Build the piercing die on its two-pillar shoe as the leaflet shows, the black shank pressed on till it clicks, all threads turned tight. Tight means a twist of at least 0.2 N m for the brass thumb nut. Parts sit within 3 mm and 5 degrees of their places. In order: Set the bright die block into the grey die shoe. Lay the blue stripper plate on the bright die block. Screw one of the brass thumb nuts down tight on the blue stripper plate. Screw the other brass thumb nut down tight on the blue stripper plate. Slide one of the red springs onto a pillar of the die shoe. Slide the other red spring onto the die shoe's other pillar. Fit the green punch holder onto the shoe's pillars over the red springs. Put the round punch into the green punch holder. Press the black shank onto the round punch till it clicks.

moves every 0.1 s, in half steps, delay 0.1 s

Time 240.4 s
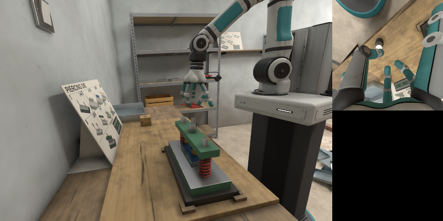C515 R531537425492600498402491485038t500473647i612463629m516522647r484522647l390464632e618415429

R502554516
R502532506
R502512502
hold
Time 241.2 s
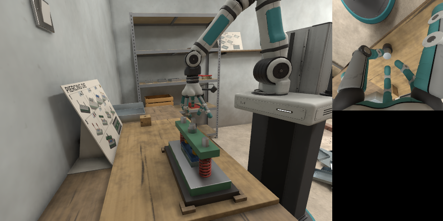C515 R531550429501600500401501485038t500473647i613463629m516522647r484522647l390464632e605417429

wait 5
R502522500
R502542502
R500548502
R500540502
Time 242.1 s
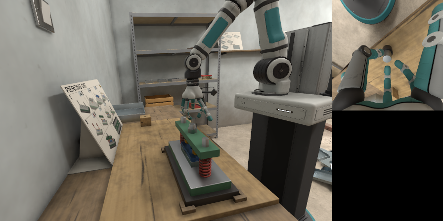C515 R532554429501600500401501485038t500473647i613463629m516522647r484522647l390464632e601418429

R502522502
R502506502
hold
hold
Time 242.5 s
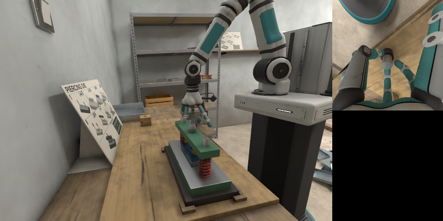C515 R531560429501600500401501485038t500473647i613463629m516522647r484522647l390464632e596419429

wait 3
Rt500504500m498497500r502498500l497499497
Rt500507500m496494500r504495500
Rt500510500m494492500r506492500
Rt500505500m497495500r503496500
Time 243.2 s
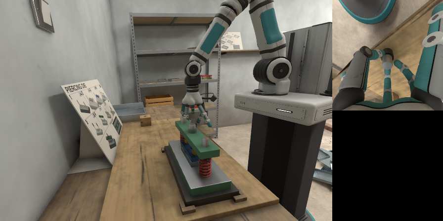C515 R531560429501600500401501485032t500476647i613463629m514519647r485520647l390464631e596419429

Rt500503500m497495500r503496500
Rt500506497m497496498r503496498l498499498
Rt500517490i496501503m491488491r509488492l501500500
Rt500526483i494502505m486481485r514482486l504501503
R500486500500500502500t500526482i494502505m487481485r514481485l506502505
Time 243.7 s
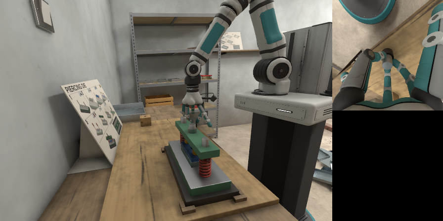C515 R531560429501600500401501485020t500482647i612464630m510514647r489515647l390464632e596419429

R500460498500500504500t500526482i494502505m486481485r514480485l505502504
R500430490500500510500t500526482i494502505m486480484r514480484l503501502
R499404478499500518500i494502504
R499392460497500528500i494502504r514479484
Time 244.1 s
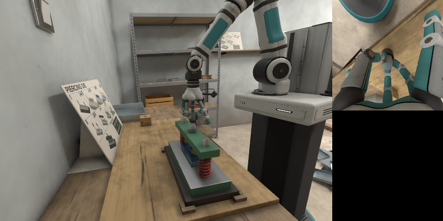C515 R531552428497600500401497485018t500483646i604466636m510514646r490515646l400467640e604417429

R496394442495500536500i494502504l498500499
R490406428491500532500i493502504
R485418416489498518500i493502504
R481430407488498510500
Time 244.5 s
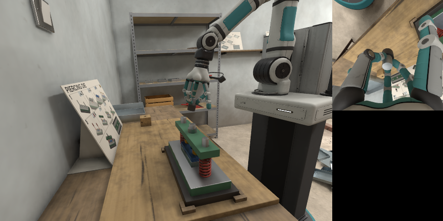C515 R529530416474596497405473486018t500483646i597469641m510514646r490514646l402468641e631416430

R479442399488498510500i495502502
R479454391486498506500
R479466387488498498500
R476478385496498488500
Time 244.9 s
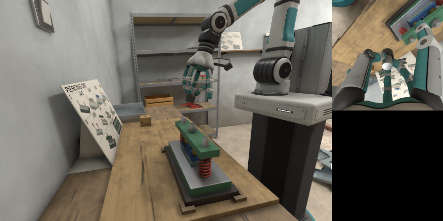C515 R525517394466594489407465487018t500483646i590471645m510514646r490514646l400468640e633416433

R474488381503498474500
R475498387511500466500
R475506399517500461500
R479512411519500463500
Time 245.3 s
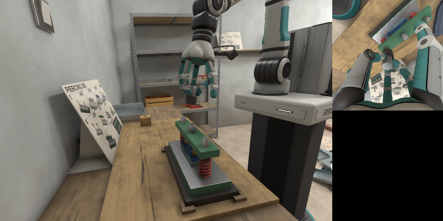C515 R520514369482598491403481486018t500483646i589471645m510514646r490514646l400468640e613416424

R484526426511500476500
R490540444
R495538470
R500530492
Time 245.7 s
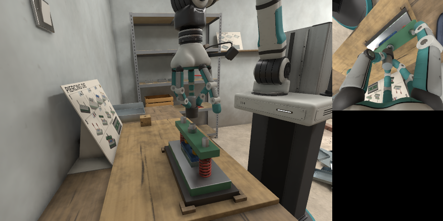C515 R517520352501600501401501485018t500483646i589471645m510514646r490514646l400468640e594422409

R500516502
R500504504
hold
hold
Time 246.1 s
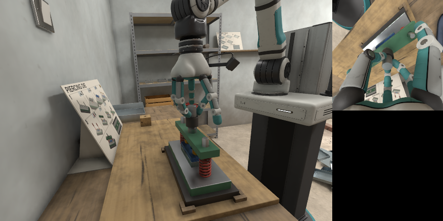C515 R517525350500600500401500485018t500483646i589471645m510514646r490514646l400468640e592423407

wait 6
R502496504
hold
hold
hold
R500500504
R502504504
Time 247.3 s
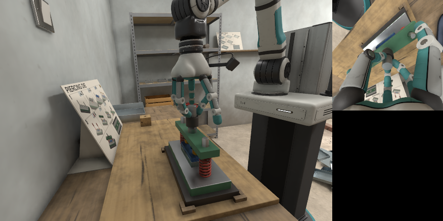C515 R517525351500600500401500485018t500483646i589471645m510514646r490514646l400468640e592423407

R502506502r513478483
R502506502
R500508502
R500508504
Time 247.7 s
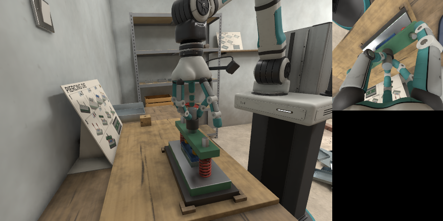C515 R517527351500600500401500485018t500483646i589471645m510513646r489514646l400468640e592423407

R500506504
R500506502
R500506502r514480484
hold
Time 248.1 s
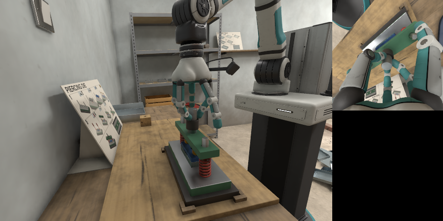C515 R517527351500600500401500485017t500482646i589471645m509513645r489513645l400468640e592424407

hold
R500496504
R500488504
R500488502
hold
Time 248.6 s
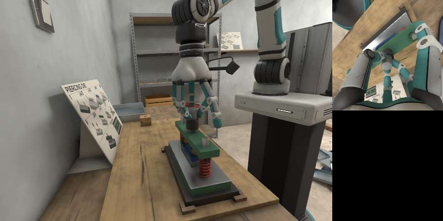C515 R517527351500600500401500485018t500483646i589471645m509513645r490514645l400468640e592424407

hold
hold
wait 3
R498496502502500496500
R498498502504500494500
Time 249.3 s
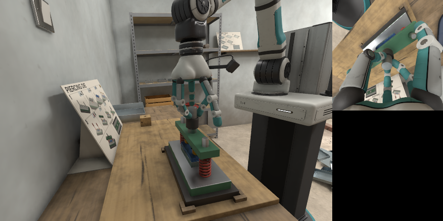C515 R517526351500600500401500485018t500483646i589471645m509513645r490514645l400468640e592423407

R498502502
R500504502
R502506504
R502510504
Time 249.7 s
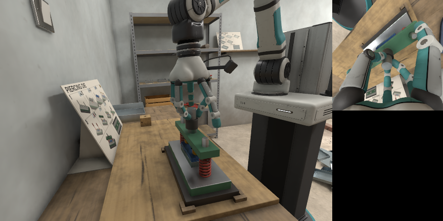C515 R517527351503600502401503485018t500483646i589471645m509513645r490514645l400468640e590425406

hold
R502508502500500498500
hold
hold
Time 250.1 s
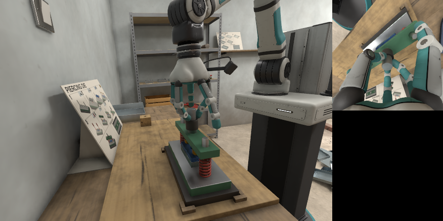C515 R516527351503600501401504485018t500483646i589471645m509513646r490514645l400468640e590425406

hold
hold
hold
hold
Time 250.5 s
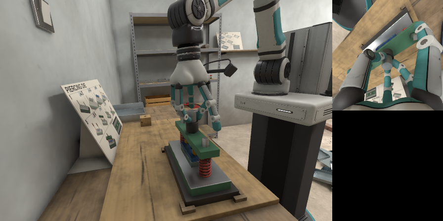C515 R517528351504600501401504485018t500483646i589471645m510513646r490514645l400468640e590425405

R500504502
R500510502
R502512504
R502516504r513479485
R500520504
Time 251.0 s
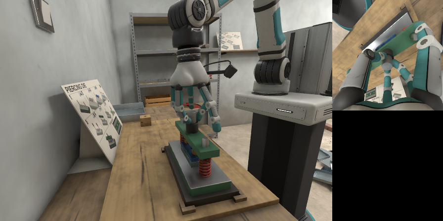C515 R517529351503600501401504485018t500483646i589471645m509513645r489514645l400468640e589425405

R502522504t500527481r515481485
R502522504
hold
hold
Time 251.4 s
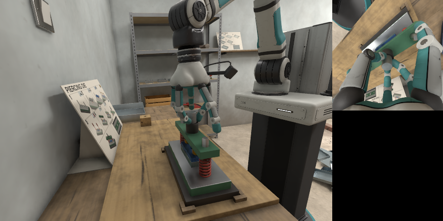C515 R517530351503600501401503485018t500483646i589471645m509513645r490514645l400468640e589425405

R500514504
R500504504
R500498504
R500492504
R500490504
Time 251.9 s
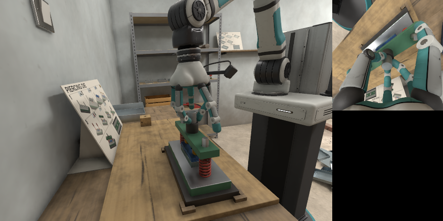C515 R517529351504600501401504485018t500483646i589471645m510513645r490514645l400468640e589425405

hold
hold
R502496504t500514492m492489493r508489493
Rt500499500m500499500r500499500
R500498502m500501500r500501500
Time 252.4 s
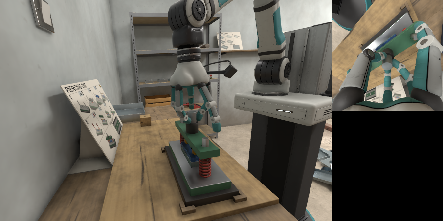C515 R517529351504600501401504486019t500482646i589471645m510513646r490514646l400468640e590425405

Rr500501500
Rt500501499m500501499r500501499
Rt500500499i502499499m501501499r499501499l499500499
Rt500496499i503499499m503505500r497504500l498499499
Rt500495500i513496493m504505501r497504501l495498496
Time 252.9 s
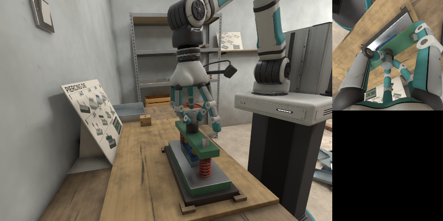C515 R517529351504600501401504485024t500479646i590471644m511515645r488516645l401468641e589425405

R502498504t500495500i516495490l493497495
R502486504500500502500t500498501i515495490r499502501l493497494
R502462504498500506500i510496492m501501500l494498495
R502434502496500506500t500497500i507498494m502504500r497504500l493498493
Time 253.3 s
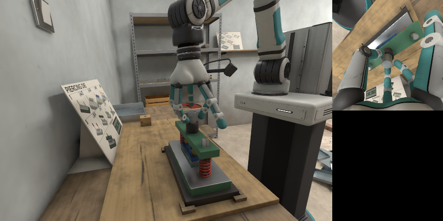C515 R517527351503600501401503485034t500474647i607465634m515520646r486520646l395466636e590425406

R502404504496500506500t500494500m504506500r495506500
R506396508492500512500t500491500i503499497m506508500r494508500l494498494
R518412513481500525500t500491500m506508500r494508500l494498494
R527430519473500535500l494498494
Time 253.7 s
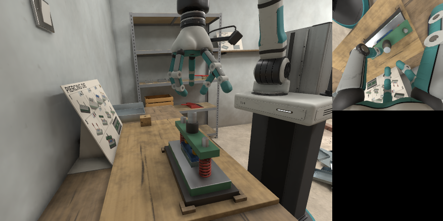C515 R517508351494600496401493485049t500467647i612464630m519526646r481526646l392465633e598420411

R531440525469500541500l496499496
R533450527467500543500l496499496
R531462525473500537500
R525474521481500525500
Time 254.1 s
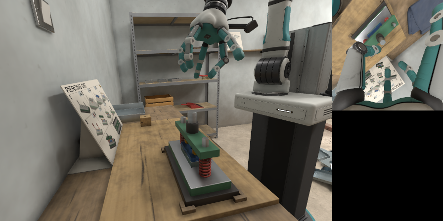C515 R523496355464590474408461491059t500462647i612463629m522530646r478530646l390465632e622415429

R514484514490500512500
hold
hold
R498500502500500500500
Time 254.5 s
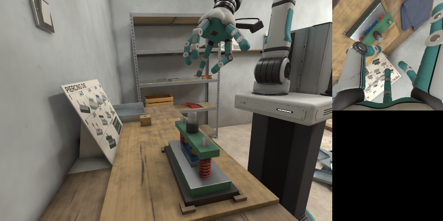C515 R526493357457585468412453493059t500462647i612463629m522530646r478530646l390465632e632416437

hold
hold
hold
hold
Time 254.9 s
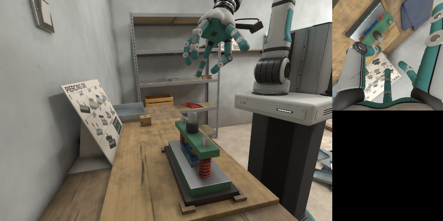C515 R526493357457584468412453493059t500462647i612463629m522530646r478530646l390465632e632416436

hold
hold
hold
hold
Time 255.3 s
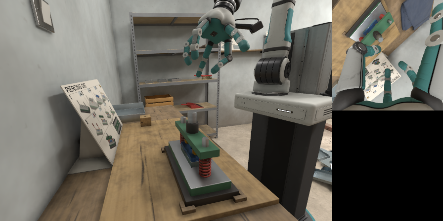C515 R526493357457585468412453493059t500462647i612463629m522530646r478530646l390465632e632416436

done
